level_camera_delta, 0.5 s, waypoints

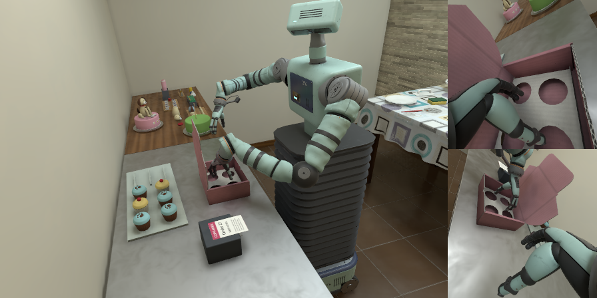R -73 561 1270, 0 100 -1, -51 0 -86, 76, tips 12 -5 105, 18 83 105, 4 83 105. L -63 658 995, 17 99 4, 82 -11 -57, 74, tips 12 3 105, 18 -82 105, 3 -84 105. Base. Camera 713, -4 47 88, 100 9 0

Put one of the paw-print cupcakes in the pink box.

R500500500500500500499t500500500i500500500m500500500 L516440417500500500499t500501500i500500500m501501500 B500500500
